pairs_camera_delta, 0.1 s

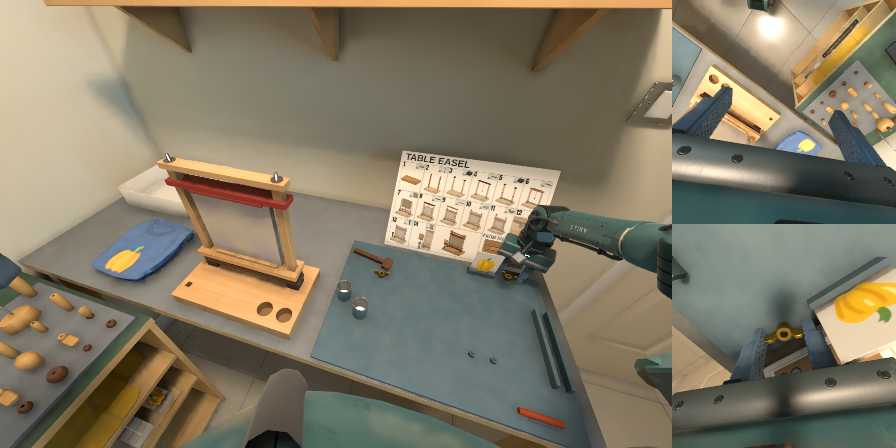R 491 145 719, 0 75 66, -79 -41 46, 41. L -340 46 202, 0 75 66, -99 11 -13, 110. Base. Camera 608, 0 -75 -66

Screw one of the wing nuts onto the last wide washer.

R: position x=+0 y=-3 z=-3 grip=-10 | base forward=+0 left=+0 turn_left=+0.0
